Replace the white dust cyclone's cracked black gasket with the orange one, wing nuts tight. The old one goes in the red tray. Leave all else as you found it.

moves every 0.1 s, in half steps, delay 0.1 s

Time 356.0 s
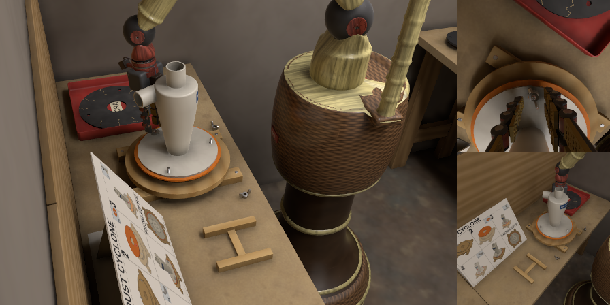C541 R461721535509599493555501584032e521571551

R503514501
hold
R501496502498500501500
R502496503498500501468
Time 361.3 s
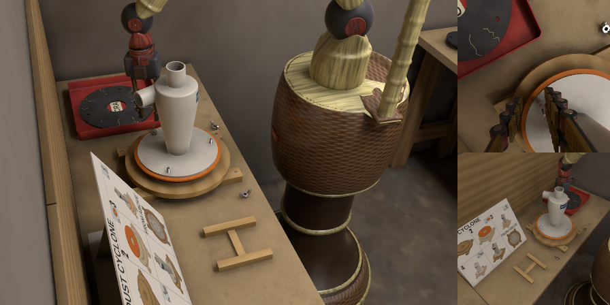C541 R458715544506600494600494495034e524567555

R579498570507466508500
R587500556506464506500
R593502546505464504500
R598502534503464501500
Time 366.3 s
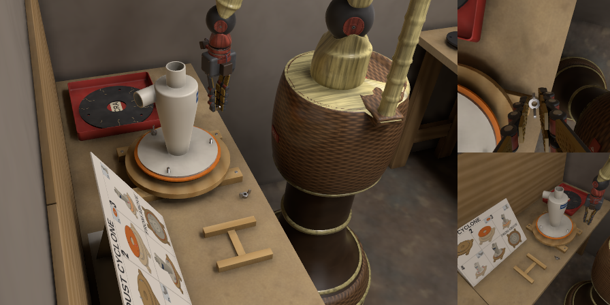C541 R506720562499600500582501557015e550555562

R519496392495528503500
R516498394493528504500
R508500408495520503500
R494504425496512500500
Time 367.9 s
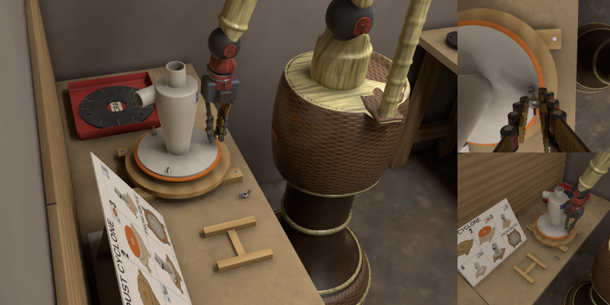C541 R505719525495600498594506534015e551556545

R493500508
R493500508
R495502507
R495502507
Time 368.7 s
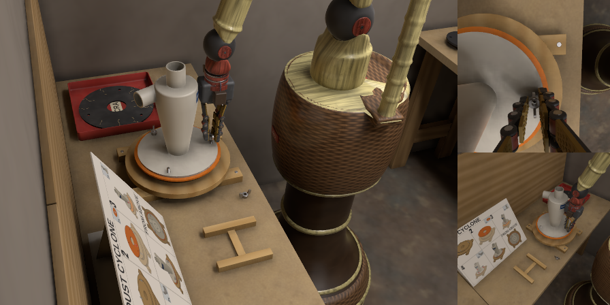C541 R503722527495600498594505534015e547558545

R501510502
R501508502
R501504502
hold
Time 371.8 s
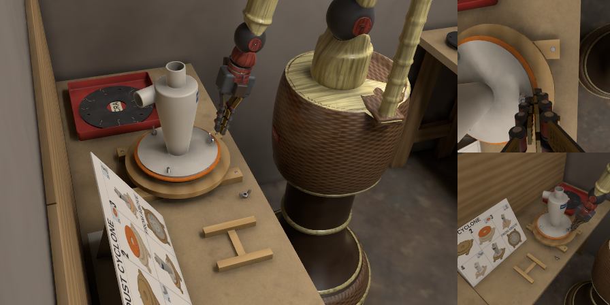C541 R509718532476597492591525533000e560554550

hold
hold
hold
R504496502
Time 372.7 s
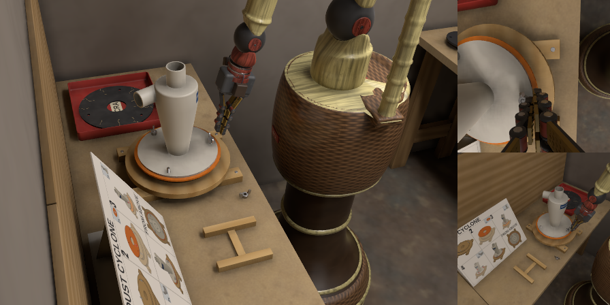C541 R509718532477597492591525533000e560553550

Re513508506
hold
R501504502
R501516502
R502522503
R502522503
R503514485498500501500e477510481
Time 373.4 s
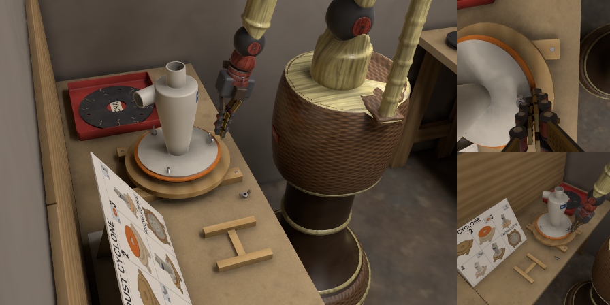C541 R509721532477597492591525533000e556555549

R508504454
R498498439
R475500440
R455498466
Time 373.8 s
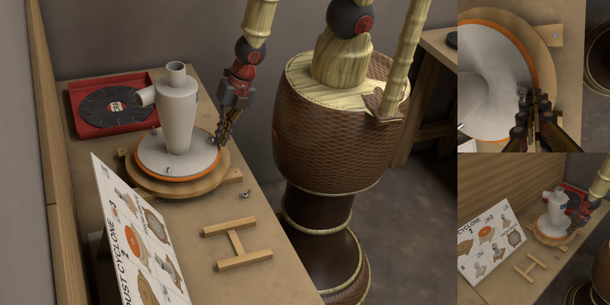C541 R509724524476597492591525533000e550556541

R444496499
R448492534
R461492561
R486494572
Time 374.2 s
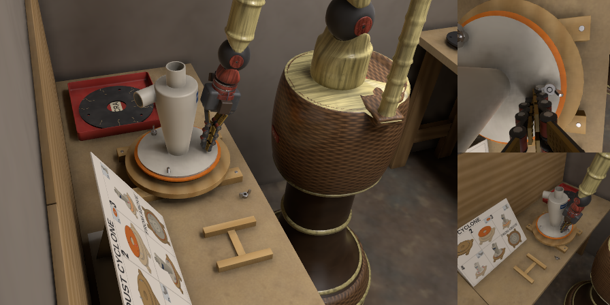C541 R499724522477597492591524533000e544557541

R509496568
R533498550
R558500525
R569504493
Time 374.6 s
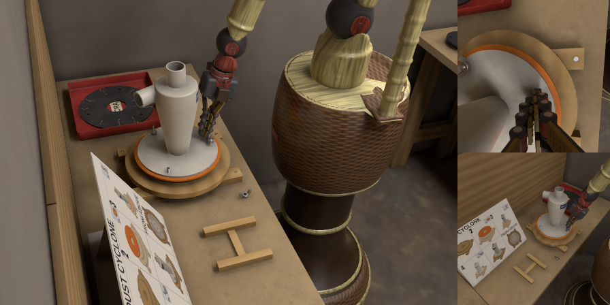C541 R498723534476597491591526533000e560563553

R563502462
R534500439
R504500431
R474500439
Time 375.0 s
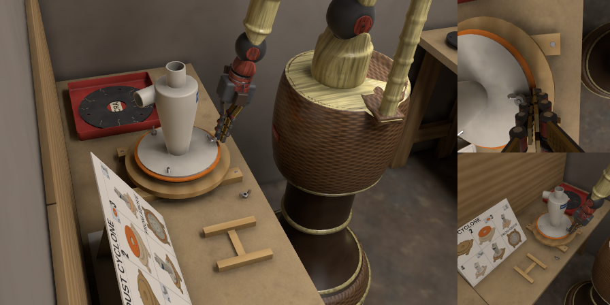C541 R510724528476597492591526533000e555557546

R450496457
R447494496e473510501
R451492535
R467494563
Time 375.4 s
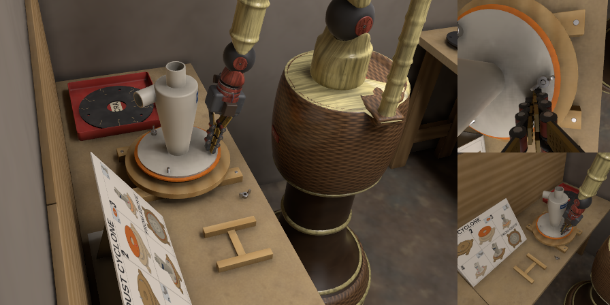C541 R501724519477597492591525533000e545557539

R473494573
R504498567
R536498551e534504527
R561502523
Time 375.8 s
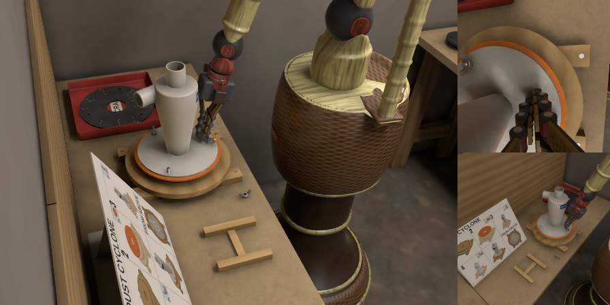C541 R496724532477597490591525533000e555562551

R569502493
R559500462
R534500439
R502502435
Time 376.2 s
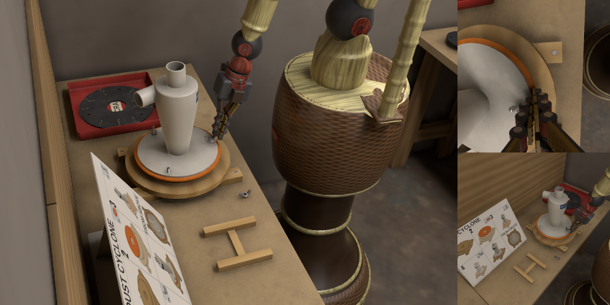C541 R509724532476597491591526533000e560559550

R474500439
R455496461
R443496493
R448494530
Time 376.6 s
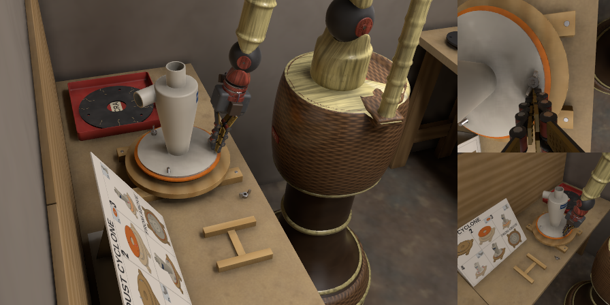C541 R505725519477597492591524533000e549558540

R462494559
R482494570
R505496569
R529498548
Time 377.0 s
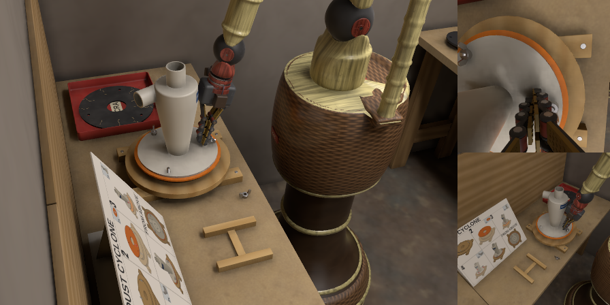C541 R496724529477597491591525533000e550560548

R557500523
R565502493
R565502465
R535500441
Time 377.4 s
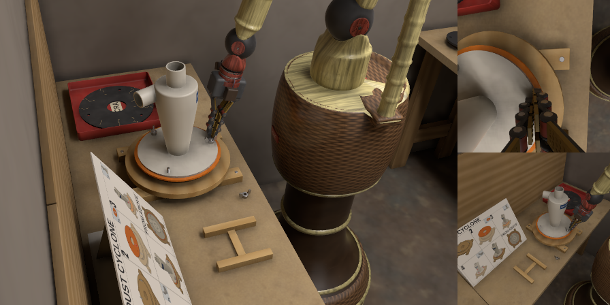C541 R505724534476597491591525533000e560561552

R507500432
R477500439
R454498455
R446496490
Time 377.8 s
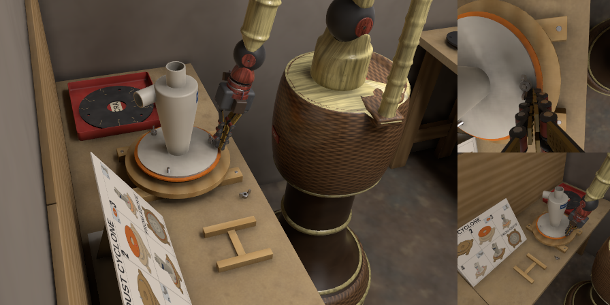C541 R508725521476597492591525533000e551558541

R451494530
R464494562
R473494573
R499496567
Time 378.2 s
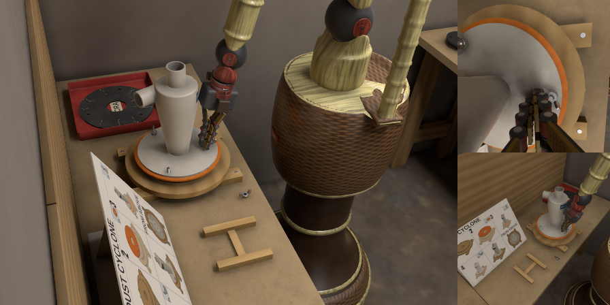C541 R497725525477597491591525533000e548560545

R531498551
R559500526
R571502496
R562500467
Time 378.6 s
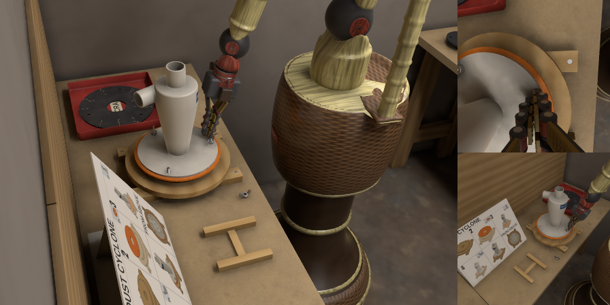C541 R501724535476597491591526533000e559562553

R538500441
R515486450
R507464475499500498516
R496458498500498496500
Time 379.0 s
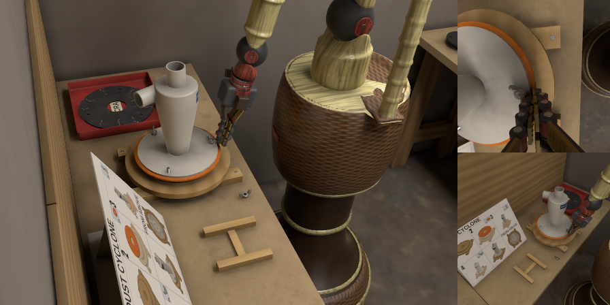C541 R510724526476597492591525533000e556558545

R491472508502496492500
R482486508504494491500
R482494505503494494500
R491498505
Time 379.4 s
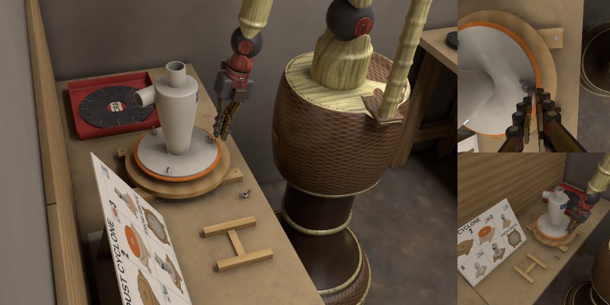C541 R508718526481598493591520536009e549550543

hold
R505496504500500500500
hold
Re483500494
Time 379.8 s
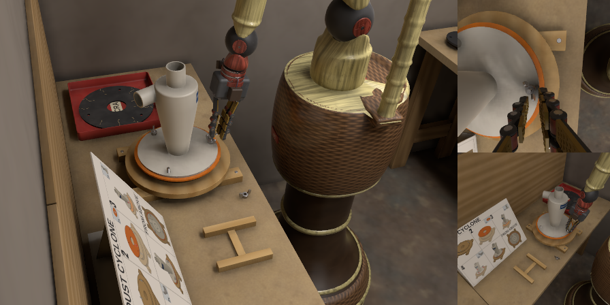C541 R507718526482598494591519537016e547549543

hold
hold
hold
Re471494489
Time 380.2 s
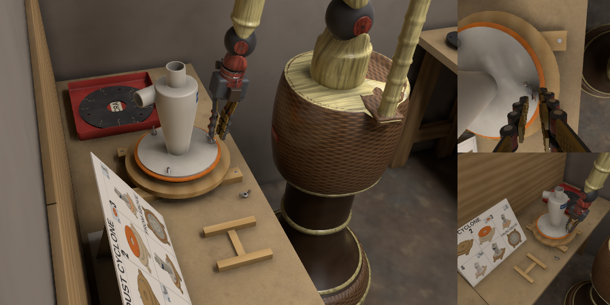C541 R507718526482598494591519537016e545549542

R494498506501498495518
R480502509505492488500
R475504509505492488500
R486502508505496493500
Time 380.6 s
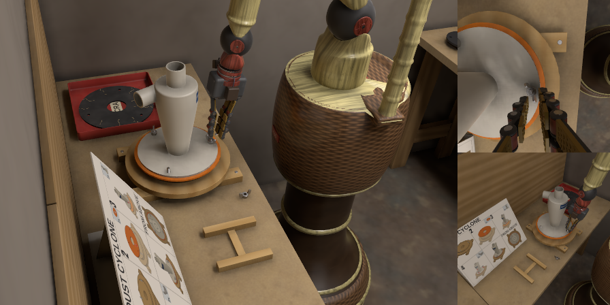C541 R505718527487599494591515540016e540549541

hold
R506496503501500502500
hold
R499498503
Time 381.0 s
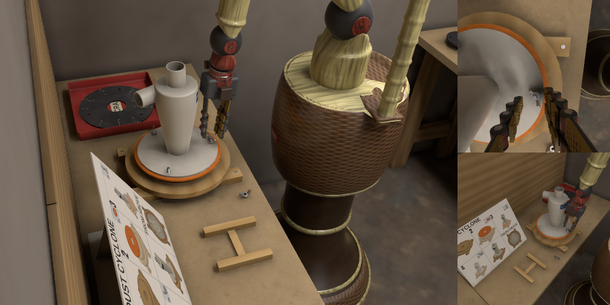C541 R504718528490599496590511542034e538549541

hold
hold
hold
hold
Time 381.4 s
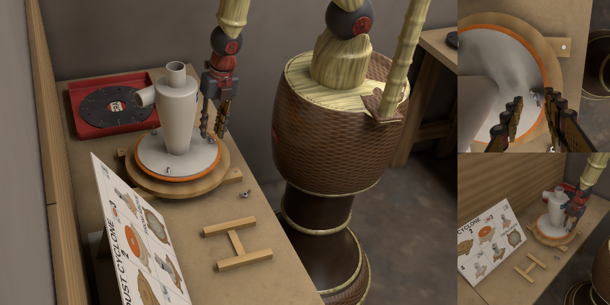C541 R503719528490599496590511542034e537549541

R503502501501490502500
R501506502503480501500
R501514502503484501500
R501518502500492500500e480520493
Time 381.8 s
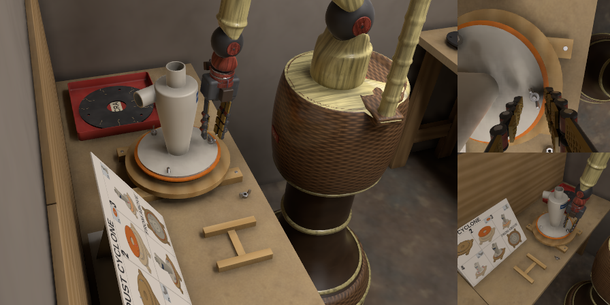C541 R503720528490599496587511548034e537550540

R503520501e480522493
R502518503
R502510503
hold
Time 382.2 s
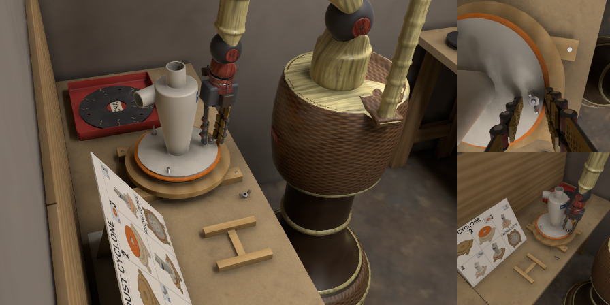C541 R503724528490599496585511552034e533554539

hold
R501496502498500501466
hold
R501498502500500500500
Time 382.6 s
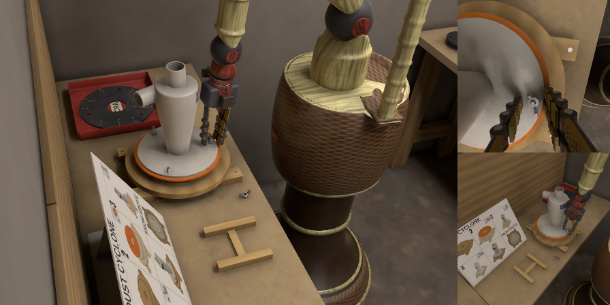C541 R503725528489599496585511551034e532554539

hold
hold
hold
hold
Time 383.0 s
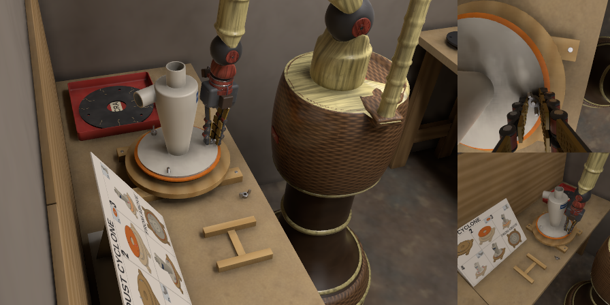C541 R503725528490599496585511551016e532554539

hold
hold
hold
hold
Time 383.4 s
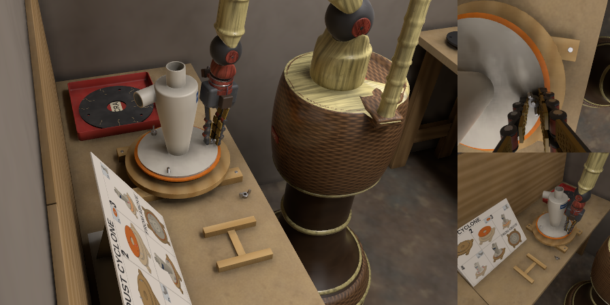C541 R503725528490599496585511551015e532554539

hold
R503496501497520499500
R503496501495540499500
R503496501495548499500
R503496501495548499500
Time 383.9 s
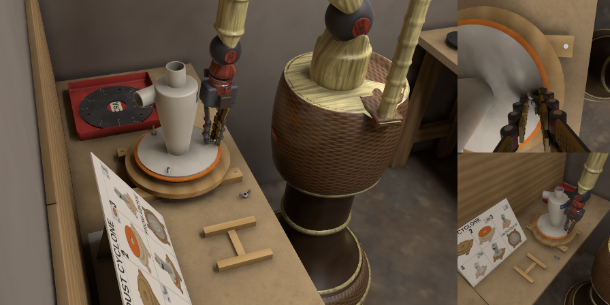C541 R503725528490599496592511538015e532554539

R503496501495550499500
R503496501495550499500
R503496501495548499500
R503496501495548499500
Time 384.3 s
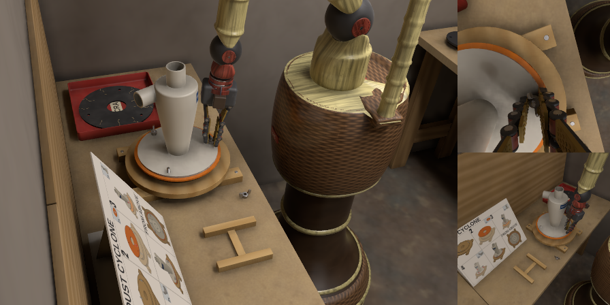C541 R503725528490599496599510502015e532554539

R503496501495548499500
R503496501495548499500
R503496501494550497500
R503496501494548497500
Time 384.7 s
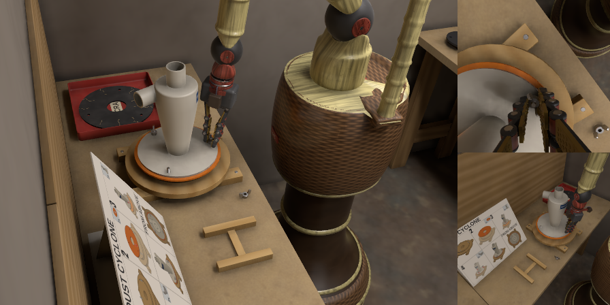C541 R503725528489599496594509467015e532554538

R503496501495536499500
R503496501496524498500
R503496501496520498500
R503494501496520498500
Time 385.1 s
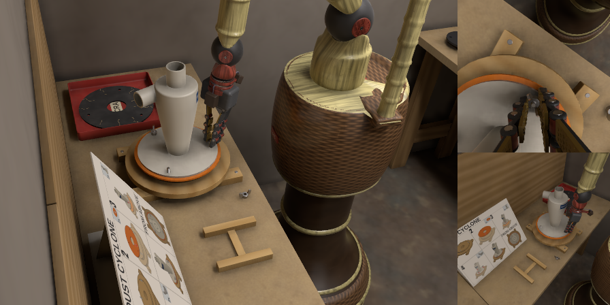C541 R503725528489599497582507443015e532554538

R502498503500500500500
hold
hold
hold
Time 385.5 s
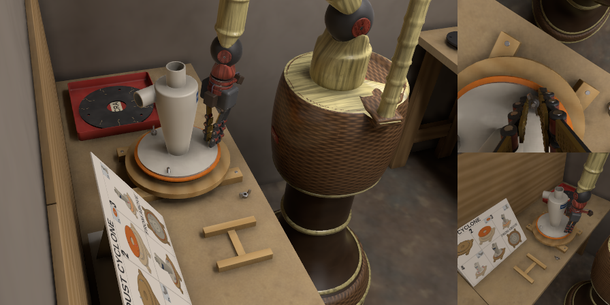C541 R503725528489599497580507441015e532554538

hold
R504498502500498500519
hold
hold
hold
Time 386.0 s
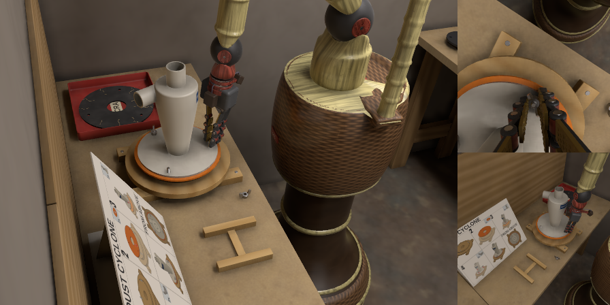C541 R503725528489599497581507441015e532554538

hold
hold
hold
hold
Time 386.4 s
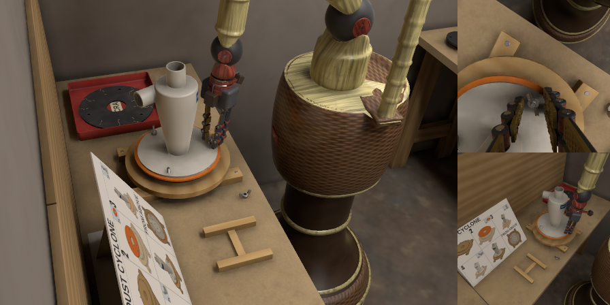C541 R503725528489599497581507441034e532554538

hold
hold
hold
hold
R500502504
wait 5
R501494502498500501500
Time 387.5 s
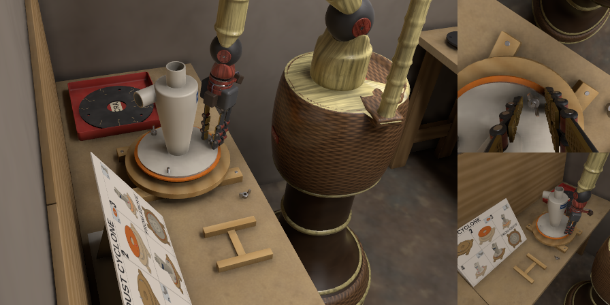C541 R503725528490599496581506441034e531554539

R501486502
R502482503
R503482505501500502500
R503482505
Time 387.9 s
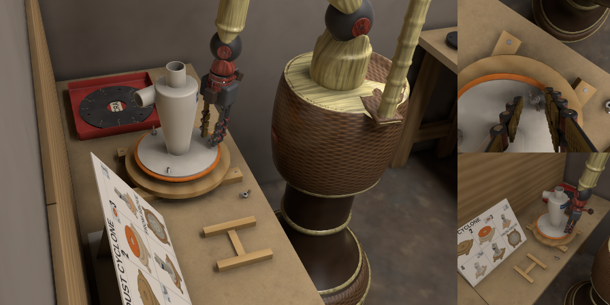C541 R503722528489599495581506441034e534552540

R508478502
R537472504503504498500
R564468496502508496500
R568478457504516495500
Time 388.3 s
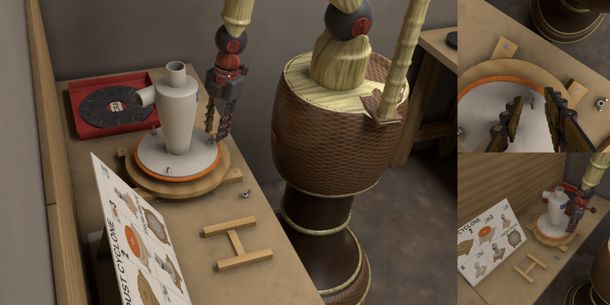C541 R508717528490599495580505440034e539548541

R556494420503524494500
R550502393501530490500
R549508392500530488500
R549516401500528488500
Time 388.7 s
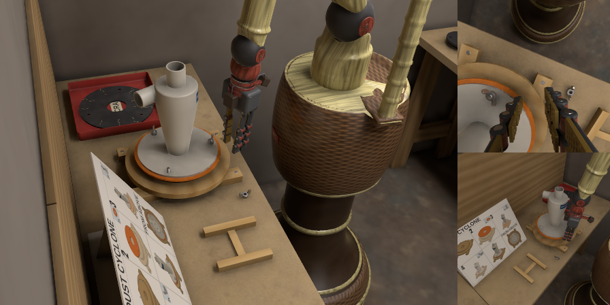C541 R520716511494600499568503427034e548547532

R545528410500524491500
R532556436499516494500
R520576466497510495500
R508570486
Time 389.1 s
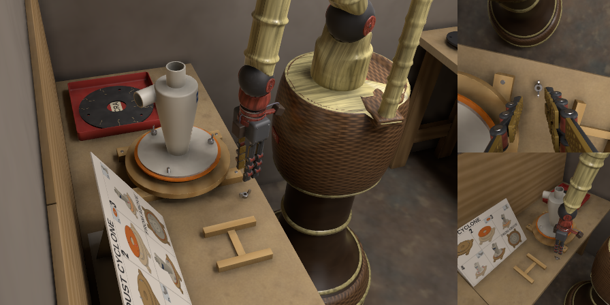C541 R527726494499600501556502417034e548553515

R502548499
R502522503
hold
hold
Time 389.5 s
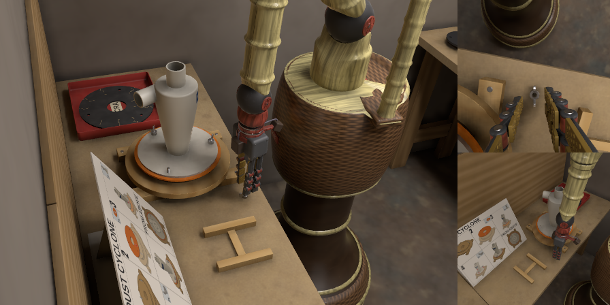C541 R528735493500600500555500417034e541562507

hold
hold
R500498500
R500496500
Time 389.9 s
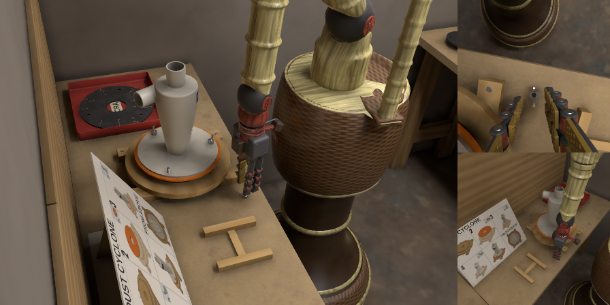C541 R528735493500600500555500417034e541562507

R500496500
hold
hold
R501512502500504500500
R500526504500506500500
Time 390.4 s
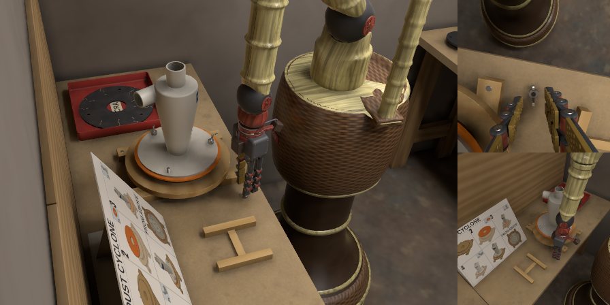C541 R527735492500600500555500416034e541562507

R500530504
R501524502
R503522501
R504518502
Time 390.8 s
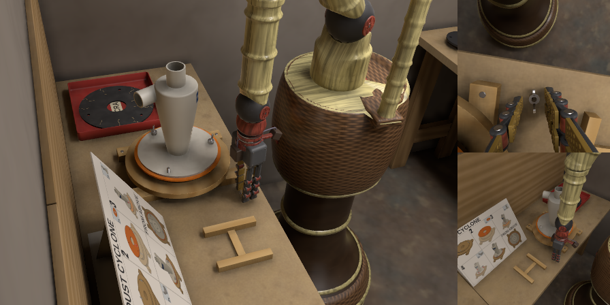C541 R527741492500600500553500415034e537568503

R502510503
hold
R502500503498500501466
hold
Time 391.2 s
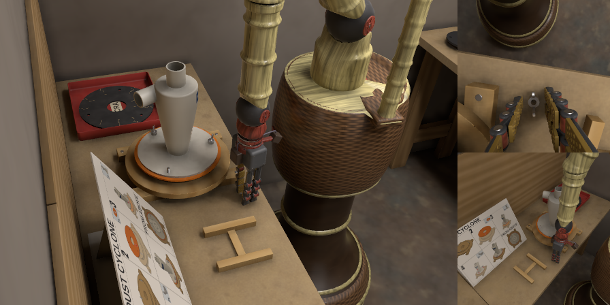C541 R528743492500600500553500415034e536570502

R502500503500500500500
hold
hold
hold
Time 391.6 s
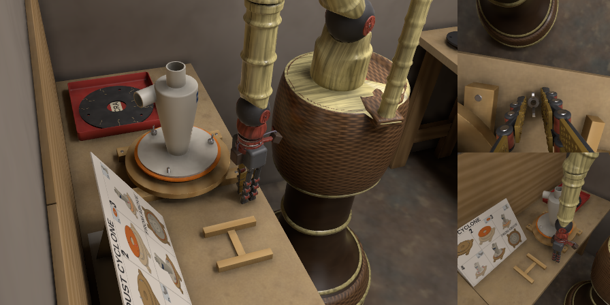C541 R528744492500600500553500415018e536570502

hold
hold
hold
hold
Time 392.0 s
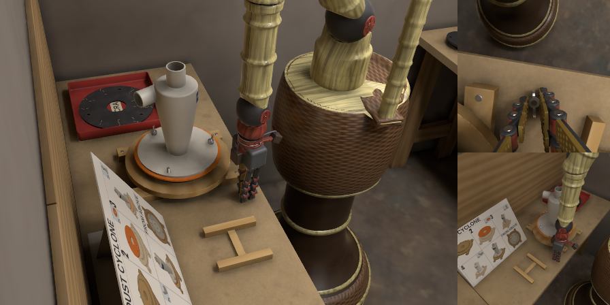C541 R528744493500600500553500415016e536570502

hold
hold
R501476502
R501448502
R499418503
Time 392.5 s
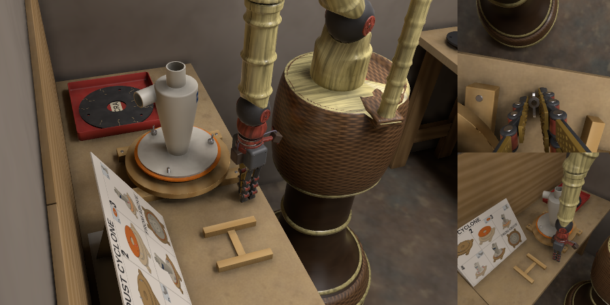C541 R528742493500600500553500415015e537569503

R497402502500502500500
R473404490500512500500
R449422479502522499500
R425452469502530499500
